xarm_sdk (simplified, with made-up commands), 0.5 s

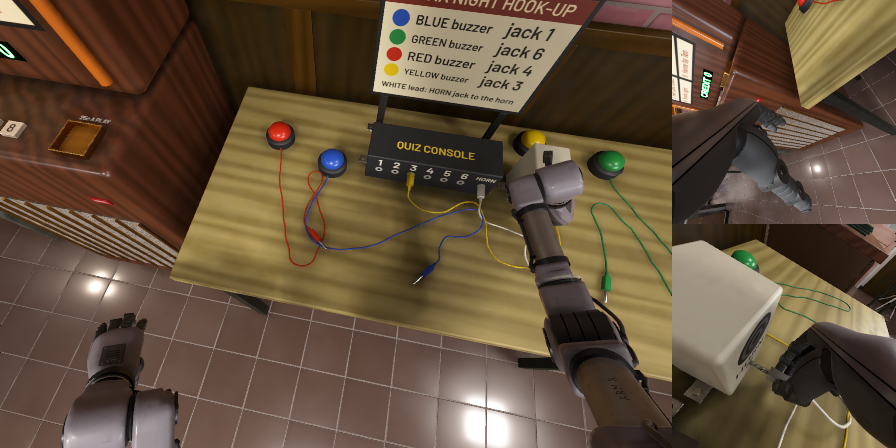R 455 -622 58, 24 9 -97, -40 -90 -18, 10, tips 15 34 124, 22 59 125, 5 59 125, -12 42 56, -28 40 51. L 329 377 131, 4 40 -92, -100 7 -2, 96, tips 15 12 123, 26 -105 124, 5 -106 125, -16 -106 122, -40 -102 103. Base. Camera 217 -14 819, 39 -9 -92, -24 -97 0
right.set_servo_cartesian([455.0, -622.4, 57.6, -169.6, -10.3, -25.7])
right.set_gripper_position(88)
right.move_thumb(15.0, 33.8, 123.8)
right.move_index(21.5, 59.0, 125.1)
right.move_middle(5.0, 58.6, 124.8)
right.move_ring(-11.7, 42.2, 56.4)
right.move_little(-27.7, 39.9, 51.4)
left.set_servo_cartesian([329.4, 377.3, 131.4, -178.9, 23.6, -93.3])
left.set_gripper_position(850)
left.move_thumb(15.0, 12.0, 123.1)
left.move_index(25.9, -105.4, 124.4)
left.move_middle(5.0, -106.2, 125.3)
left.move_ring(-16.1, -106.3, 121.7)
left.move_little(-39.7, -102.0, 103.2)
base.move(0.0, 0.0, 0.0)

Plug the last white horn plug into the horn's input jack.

right.set_servo_cartesian([465.3, -626.5, 59.2, -169.6, -10.3, -25.7])
right.set_gripper_position(0)
right.move_thumb(18.2, 61.4, 112.0)
right.move_index(20.5, 43.9, 119.2)
right.move_middle(5.0, 44.6, 117.9)
right.move_ring(-11.6, 42.2, 56.4)
right.move_little(-27.5, 39.9, 51.3)
left.set_servo_cartesian([329.5, 377.3, 131.4, -178.9, 23.6, -93.3])
